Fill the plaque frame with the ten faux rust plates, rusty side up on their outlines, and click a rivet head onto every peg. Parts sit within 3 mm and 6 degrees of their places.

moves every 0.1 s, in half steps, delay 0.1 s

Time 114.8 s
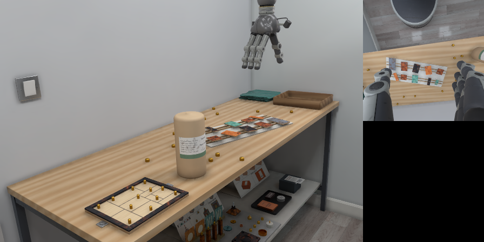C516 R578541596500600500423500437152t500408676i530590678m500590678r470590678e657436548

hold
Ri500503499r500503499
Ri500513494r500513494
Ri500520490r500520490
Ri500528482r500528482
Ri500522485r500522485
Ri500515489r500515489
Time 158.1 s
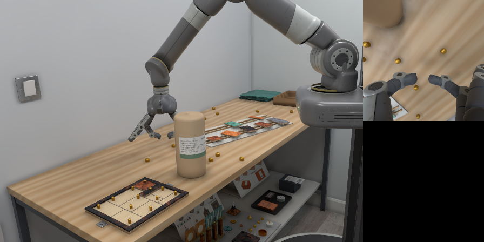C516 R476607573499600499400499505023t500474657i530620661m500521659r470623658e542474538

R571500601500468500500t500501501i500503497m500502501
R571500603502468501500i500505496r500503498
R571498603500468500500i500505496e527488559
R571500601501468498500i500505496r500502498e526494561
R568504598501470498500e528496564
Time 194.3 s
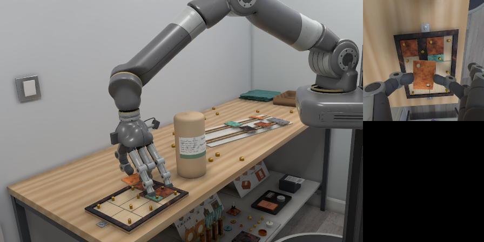C516 R458608483501600500570500429042t500467658i530610668m500532661r470610668e538486509

R494546471499484502500
R497538489
R501520498
hold
hold
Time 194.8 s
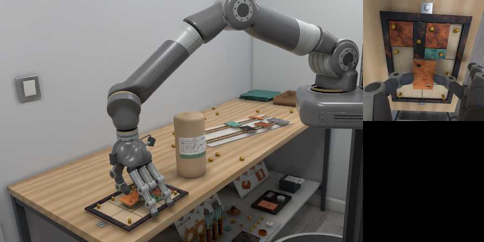C516 R457618477500600500577500436042t500467658i530610668m500532661r470610668e534495506

R499500502
hold
R500500500500498500500
R499502502
R497506503499500498500
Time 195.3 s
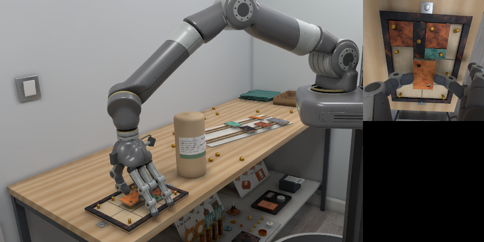C516 R457618477500600500577500436042t500467658i530610668m500532661r470610668e534495506

R495510503
R498514501499500498500
R500514500
R500516500
R500510500
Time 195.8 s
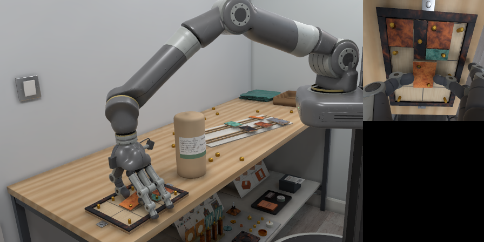C516 R456621477502600499577498436042t500467658i530610668m500532661r470610668e532498506

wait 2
Rt500502499m500496498
R500498500t500501500m500499500
Rt500499500m500501500
Rt500497500m500502500
Rt500496500m500504501
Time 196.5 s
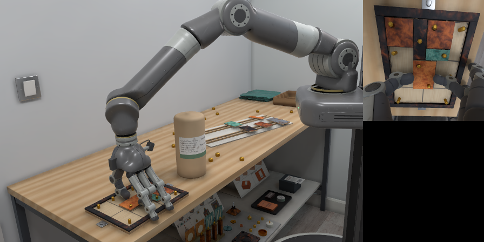C516 R456622477502600499577498436042t500467658i530610668m500532661r470610668e532498506

Ri500506496m500503500r500506496
R500496500i500510493r500510493
R499486502i500511492m500500499r500511492
R501474502i500508493r500508493
R505454512500506500500i500505496r500505495
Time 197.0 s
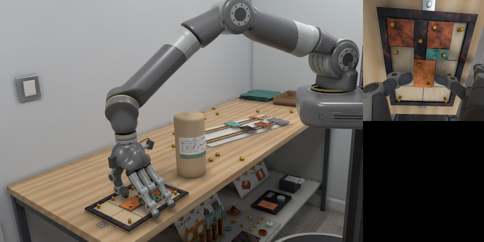C516 R456620477502600499577498436049t500463658i530620661m500535661r470620661e533498507

R509436527500516500500i500503497r500503497e523448506
R517426557500534500500i500502498r500503497
R524428584502550501500r500503497
R529438604502560499500r500503497
R533450611501566498500r500503497
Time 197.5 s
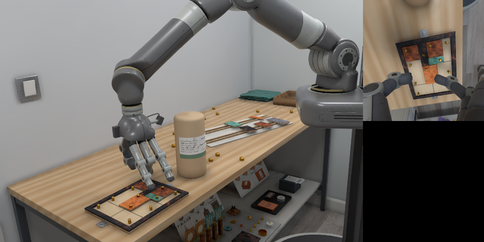C516 R460602492500600499555499416049t500463658i530624657m500535661r470619662e540482511

R535456614501568498500r500507494
R535458614502568499500r500507494
R535458614502568499500e535456522
R535458614502568499500e533462522
R537460614501568498500e532466526
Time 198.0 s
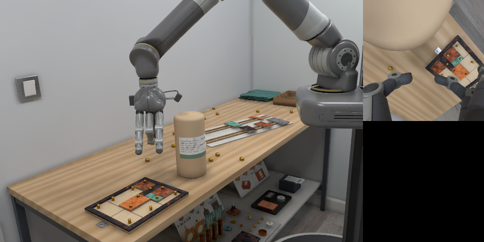C516 R470590523500600499492499400049t500463658i530624657m500535661r470624658e550466520

R538464615501566498500e530470525
R543468614502562499500
R550472612502558499500
R559480610500552500500
R565488610500548500500
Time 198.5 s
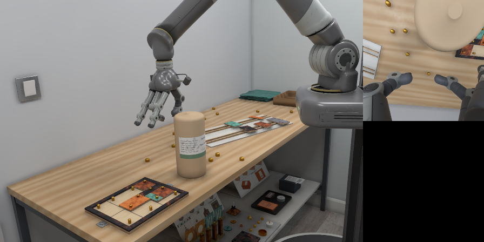C516 R482581555500600499436500423049t500463658i530624657m500535661r470625657e559457528

R570496605502542499500
R574502600502534499500e521486522
R579510595500528500500e518488524
R586518593500522500500
R590524586501516498500
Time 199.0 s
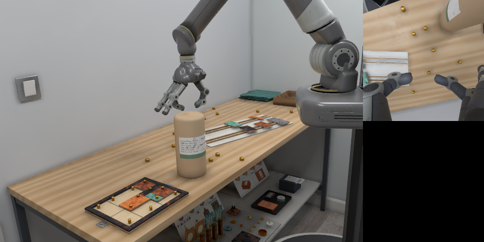C516 R503582583499600499414499450049t500463658i530624657m500535660r470625657e566452536

R592530578501512498500
R596536573
R597540571
R597542571
R597542569
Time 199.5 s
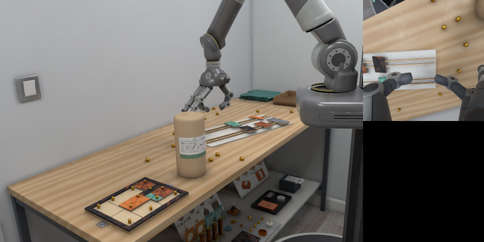C516 R529591604500600499410499456049t500463658i530624657m500535661r470625657e570451548

R597542569
R598542567
R592542563e504516559
R585544559e504522561
R571546551e504524561
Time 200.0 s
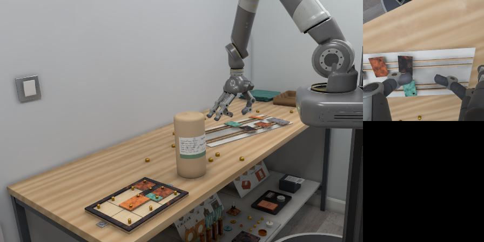C516 R555603622500600499410500456049t500463658i530624657m500535660r470625657e572454565

R555548540
R535544524
R516536509
R504518501
R500504500
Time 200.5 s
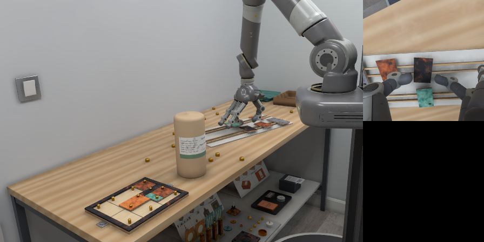C516 R566615630500600499410500456049t500463658i530624657m500535660r470625657e572461579

hold
R500500500
hold
R500506500
R500512500502502501500
R500518500
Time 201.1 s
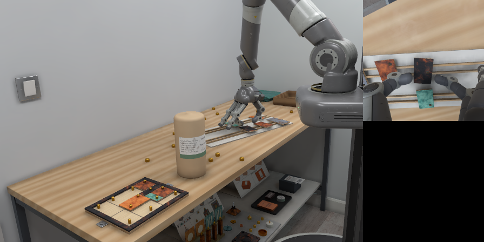C516 R566616630500600500410500456049t500463658i530624657m500535660r470625657e572462580

R501520498
R500518500
R500514500
R500510500
R500506500
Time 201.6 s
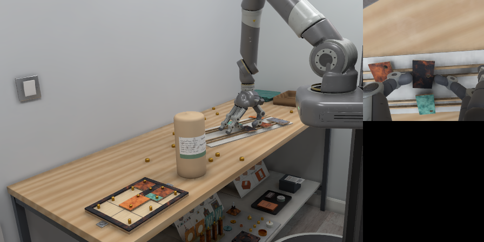C516 R566621630500600501410500457049t500463658i530624657m500535660r470625657e571464583

hold
R500500500
Rt500504500m500496500
Rm500495500
R500502500
Rm500495499
Rt500503499m500498499
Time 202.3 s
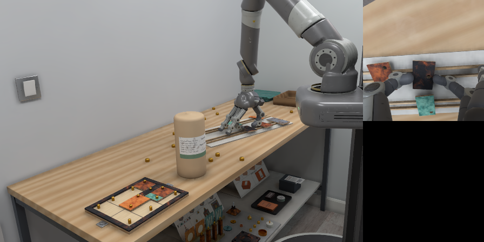C516 R566621630500600501410500457042t500466659i530624657m500531660r470625657e571465584

Ri500497503r500498502
Rr500496503
Ri500496504r500496504
R500500500i500494505
Rr500496503
hold
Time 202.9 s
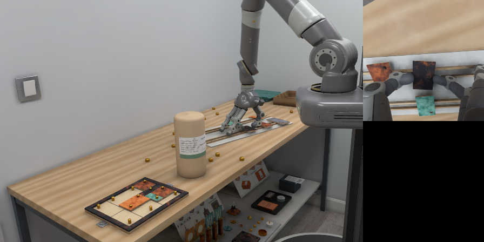C516 R566621630500600501410500457042t500466659i530619662m500531660r470621661e571465584

Rt500503499i500497502m500497500
R500498500i500496503m500496499r500496503
Ri500495504r500495503
R500498500i500495504r500495504
R500496500i500495503r500496503
R500490500
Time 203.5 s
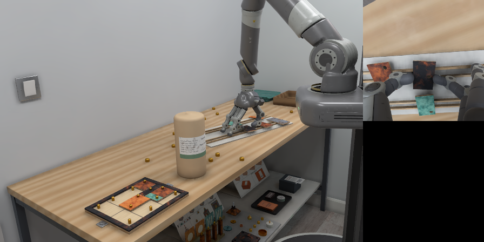C516 R566621630500600500410500457042t500466659i530614666m500532660r470613666e571464583

R501484498
R499474496500498500500
R496462491500496500500
R490446470500488500500
R482434445500476500500
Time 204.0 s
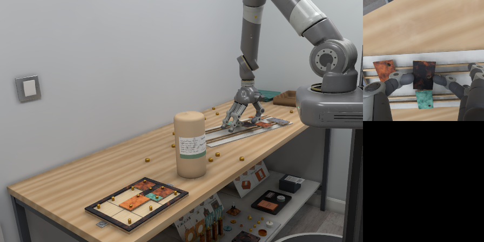C516 R566615629500600501411500455042t500466659i530610668m500532660r470611668e573460579

R475434420501464498500e526448414
R469442402501456498500e531452411
R464452390498452499500e540456418
R463458388498450499500e548464426
R463460388499450498500
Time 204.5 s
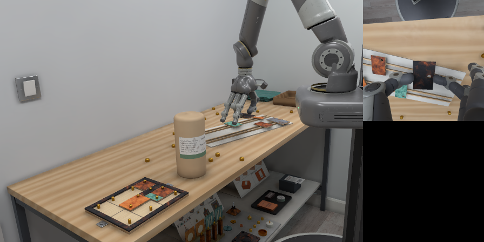C516 R559598607499600501431500428042t500466659i530610668m500532660r470611668e582447557

R463460386499450498500
R463460386498452499500
R463458388498452499500
R463458388498450499500
R465460388498450499500
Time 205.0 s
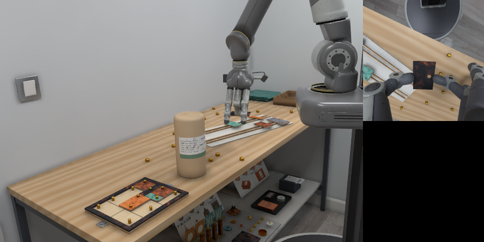C516 R547586572500600501477501403042t500466659i530610668m500532660r470611668e602439540

R465460388498450499500
R463460388498452499500
R461460387496452499500
R459460387496450499500
R455466386498452499500
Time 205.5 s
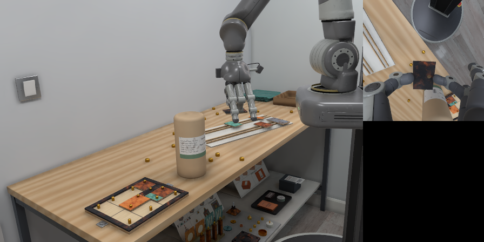C516 R539576545500600501519501402042t500466659i530610668m500532660r470611668e609438536

R451472387498454499500
R446482387496456499500
R439490392496458499500
R432502396498464501500
R427514398498468501500
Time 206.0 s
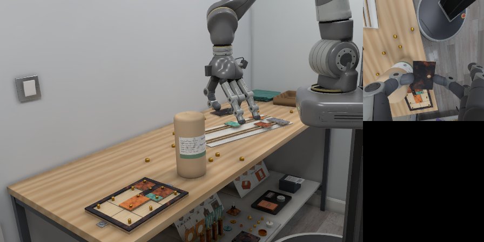C516 R525569514500600501559500419042t500466659i530610668m500532660r470611668e600439531

R420528407498474501500
R416540416498480501500e405540455
R412552428498486501500
R412562436498492501500
R409570446
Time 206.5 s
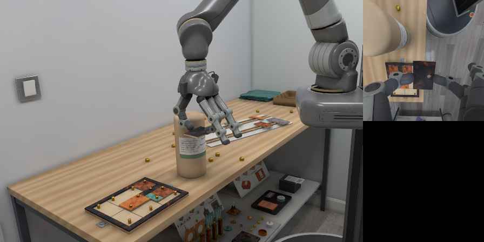C516 R503578489501600501576500435042t500466659i530610668m500532660r470611668e575449520

R408574451
R409574454
R414574457
R423574462499500504500
R434574467
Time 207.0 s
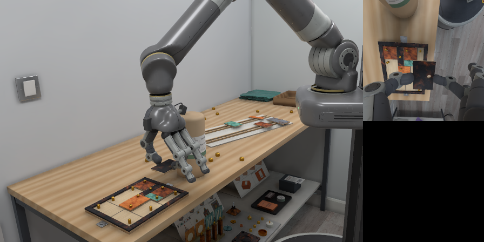C516 R479597475501600500577499436042t500466659i530610668m500532660r470611668e551469509

R448570477
R463566485e467560478
R477554494
R490540499
R498522501
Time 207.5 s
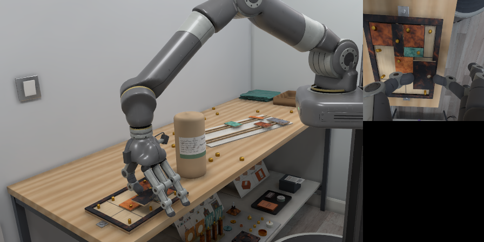C516 R467615468500600500577500436042t500466659i530610668m500532660r470611668e539488502

hold
hold
hold
R499504504499500498500
R499508504497500497500
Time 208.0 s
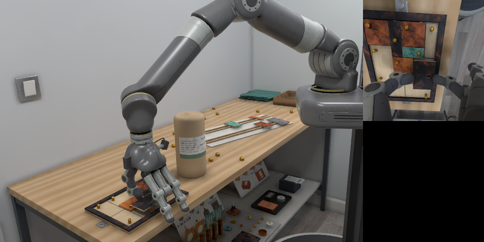C516 R467618469500600500577500436042t500466659i530610668m500532660r470611668e538489502

R499512504
R499512502
R500512500
R500510500
R500506500
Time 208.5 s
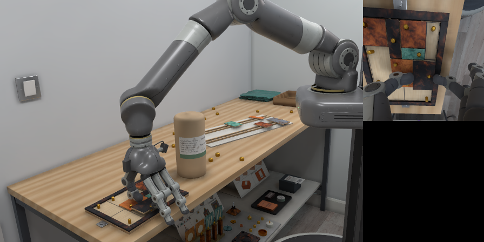C516 R467621469501600499577498436042t500466659i530610668m500532660r470611668e537491503

hold
hold
hold
R500498500t500502499m500498499
R500496500t500500499m500499500
Rt500498500m500502500
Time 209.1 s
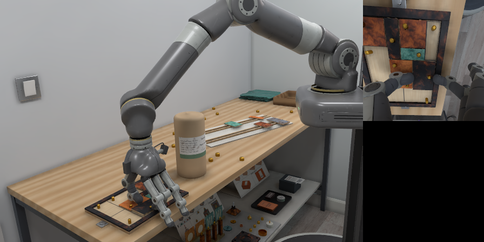C516 R467621469501600499577498436042t500466659i530610668m500532660r470611668e537492503

Rt500497500m500503500
Rt500496501i500503498r500502498
Ri500508494r500508494
R499498502t500498500i500510493r500511492
R499488502i500509493r500510492
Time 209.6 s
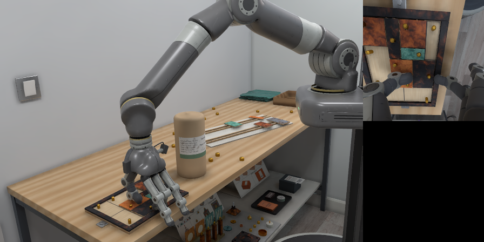C516 R467621469501600499577498436048t500463659i530613666m500534660r470613666e537492503

R501472502i500507495r500506495
R506448508500504500500i500505496
R514428516500506500500r500505496
R524408534500510500500t500501500
R535400551501516498500i500502498
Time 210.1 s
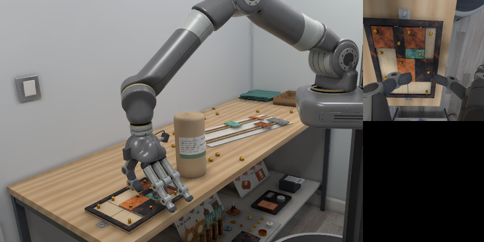C516 R468610471500600498575499434049t500462658i530623658m500535660r470621660e540484506

R546398567501520498500r500501499
R550404574501522498500e569416536
R553408577501522498500
R555410578501524496500
R555414584503524497500
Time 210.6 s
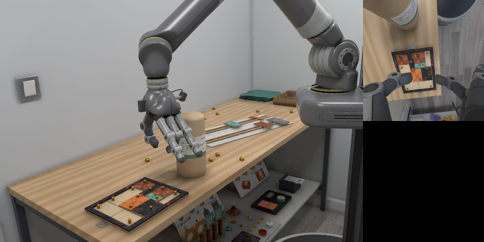C516 R480584488500600498562498422048t500463659i530622659m500535660r470624657e558460516

R559420587502526499500
R563432593501528498500
R566440597501528496500
R567452602503530497500
R570466605503532497500
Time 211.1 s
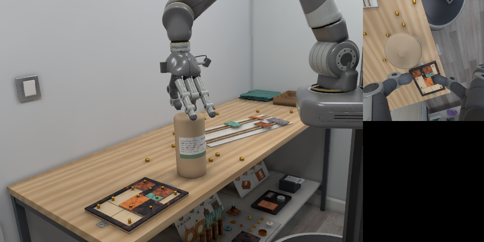C516 R497563513500600498541498409048t500463659i530622659m500535660r470624657e581445528

R574480606501532498500
R574492608501532498500
R573506610503532497500
R574520608503532497500
R572532605501532498500
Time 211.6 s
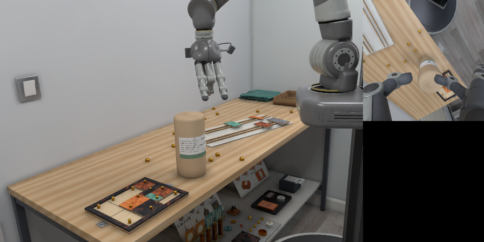C516 R519559544500600499509499400048t500463659i530622659m500535660r470624657e603438536

R571538603501530498500
R569544600502530499500
R568550600502530499500
R568550598502530499500
R568550598502530499500
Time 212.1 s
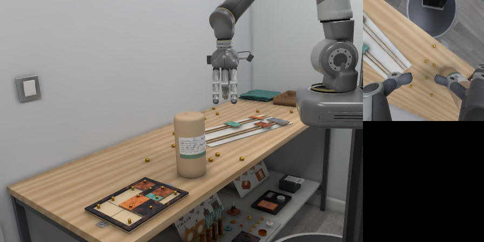C516 R536570570500600499483499402048t500463659i530623659m500535660r470624657e606438539

R568550600502528501500
R568550600502528501500
R568550600502530499500
R568552598502530499500e443520542
R568550598502528501500e442526552
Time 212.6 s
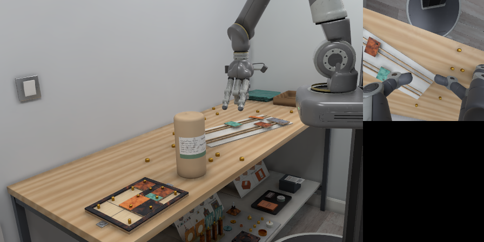C516 R557585600500600499453499412048t500463659i530623659m500535660r470624657e593442550

R568550600502528501500e448530566
R568550600502530499500
R566550599502530499500
R563550593502528501500
R559552585502524501500
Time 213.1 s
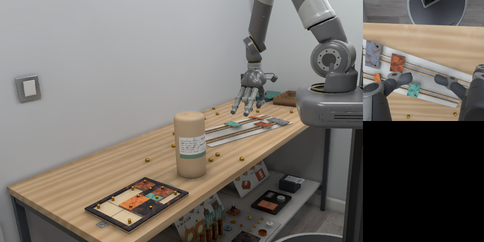C516 R574598625500600499432499426048t500463659i530623659m500535660r470624657e583450567

R548554572502520501500
R538554558502518501500
R521546535502510501500
R508536515502504501500
R501520504
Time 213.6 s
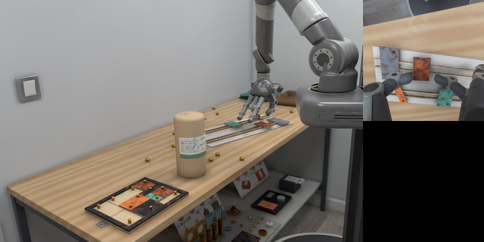C516 R586612642500600499420499440048t500463659i530623659m500535660r470624657e581461588

hold
hold
hold
hold
hold
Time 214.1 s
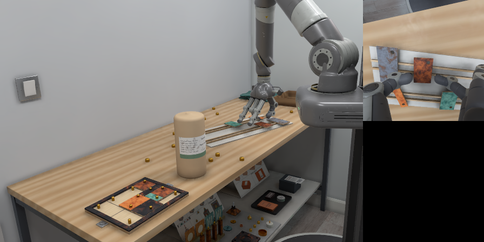C516 R587615643500600500420499440048t500463659i530623659m500535660r470624657e581463590

R501508498502500499500
R501514498
R500518500
R499518502502502501500e493512510
R500518500
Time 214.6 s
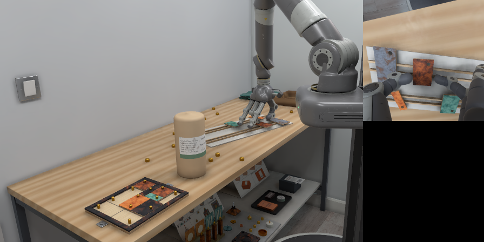C516 R587618643500600501420501441048t500463659i530623659m500535660r470624657e580464591

R501516498
R502510501
R500504500
R498502499
hold
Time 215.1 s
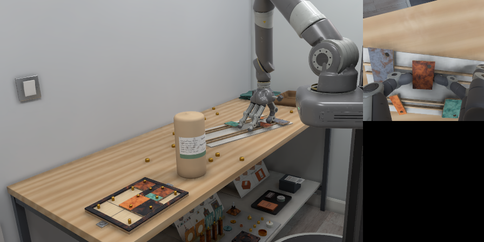C516 R587621643500600501419501441048t500463659i530623659m500535660r470624657e580466593

Rt500504499i500502498m500495499
hold
Rm500495500
R500502500t500503500m500495500
Ri500502498m500498499r500499501
Rt500503499i500501499r500497503
Ri500499500r500496504
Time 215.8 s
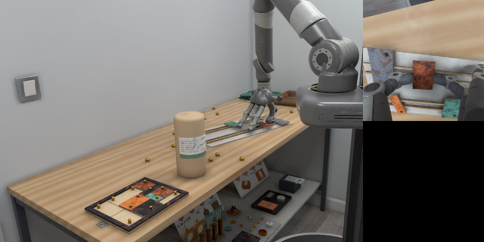C516 R587621643500600501419501441042t500466658i530621660m500531660r470624657e580466593

Rm500498500
R501500498
Ri500503498
hold
Rt500503499i500503497m500497499r500498501
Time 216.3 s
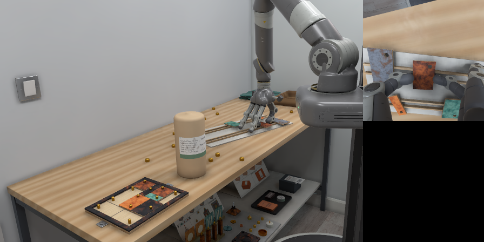C516 R587621643500600501419501441042t500466658i530616665m500532660r470621661e580466593

R500498500i500501499r500497502
Rr500496503
R500496500i500502499r500493505
R500492500
R500488500
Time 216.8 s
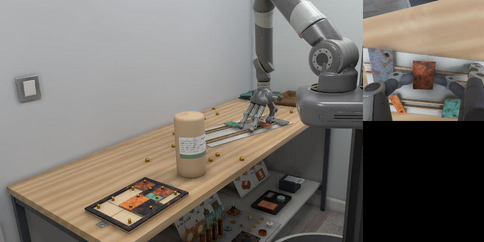C516 R587621643500600501419501441042t500466658i530615666m500532660r470616664e580466593

R498478499r500497502
R497464497i500499501
R489448480500498500500
R473434457
R458430434500498500500i500500499
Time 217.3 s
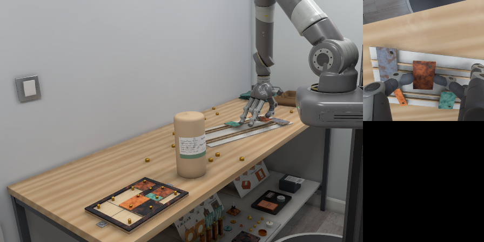C516 R585613641500600501420501440042t500466658i530616664m500532660r470611668e581460586

R447434415499498498500e499450398
R440444404499496498500e504456397
R436452401498496499500e516462405
R438454402498496499500e528466414
R440456402498496499500e539468422
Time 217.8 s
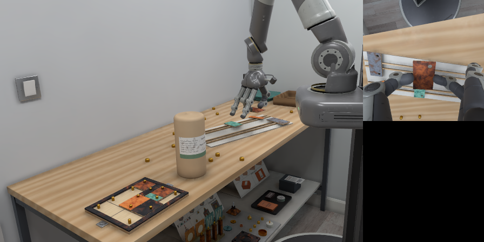C516 R569594615500600502422501438042t500466658i530611668m500532660r470610668e585445555

R438456402
R436454401498496499500
R435452399
R437454399498496499500
R435454399498496499500
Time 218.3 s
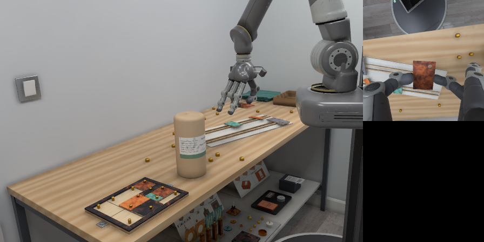C516 R554583591500600502424501436042t500466658i530611668m500532660r470610668e598439542

R435452399
R435452397498496501500
R435452399498496501500
R435454399498496499500
R433456398498496499500
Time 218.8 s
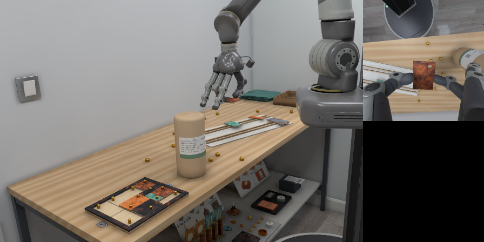C516 R534568560500600502426501433042t500466658i530611668m500532660r470610668e608438537

R434458396498496501500
R432462396498496501500
R430470395
R426480394498496499500
R425488396498494501500
